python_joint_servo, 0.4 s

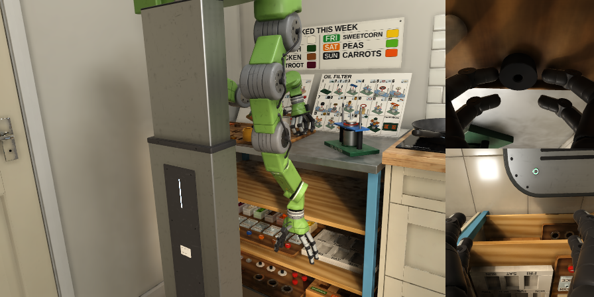R joints -8 -39 42 43 14 -53 -68, 211 -181 514, 0 0 -100, 0 100 0, 126, tips 18 -74 147, 18 74 147, -18 74 147, -18 -74 147. L joints -16 30 22 50 57 -122 -119, 607 -14 872, 0 -26 -97, 100 0 0, 46, tips 18 31 130, 18 -31 131, -18 -31 131, -18 31 131. Torso joints 715. Base. Camera -861 -775 1247, 73 63 -25, 64 -76 -6
right.servo_j([-0.131, -0.685, 0.732, 0.751, 0.245, -0.931, -1.193])
right.gripper.move(0.126)
right.move_thumb(0.018, -0.074, 0.147)
right.move_index(0.018, 0.074, 0.147)
right.move_middle(-0.018, 0.074, 0.147)
right.move_ring(-0.018, -0.074, 0.147)
left.servo_j([-0.271, 0.530, 0.392, 0.872, 0.992, -2.132, -2.085])
left.gripper.move(0.046)
left.move_thumb(0.018, 0.031, 0.130)
left.move_index(0.018, -0.031, 0.131)
left.move_middle(-0.018, -0.031, 0.131)
left.move_ring(-0.018, 0.031, 0.131)
torso.move(0.715)
base.move(0.000, 0.000, 0.000)

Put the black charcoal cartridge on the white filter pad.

left.servo_j([-0.272, 0.527, 0.390, 0.876, 0.987, -2.124, -2.088])
left.gripper.move(0.035)
left.move_thumb(0.018, 0.024, 0.130)
left.move_index(0.018, -0.023, 0.131)
left.move_middle(-0.018, -0.023, 0.131)
left.move_ring(-0.018, 0.023, 0.131)
